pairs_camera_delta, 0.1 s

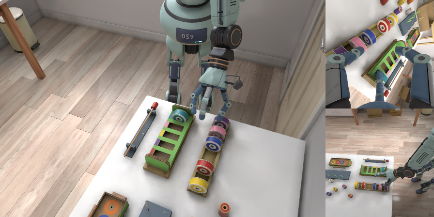R 137 19 827, -23 96 13, -96 -21 -20, 81, tips 0 -49 147, 42 24 146, -42 24 147. Camera 757, -6 -65 -76

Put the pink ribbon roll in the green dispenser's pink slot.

position x=+35 y=+12 z=-5 rotation rx=-1.9 ry=-0.5 rz=+0.6 grip=+1 thumb thumb_x=+0 thumb_y=+0 thumb_z=+0 index index_x=+0 index_y=+0 index_z=+0 middle middle_x=+0 middle_y=+0 middle_z=+0
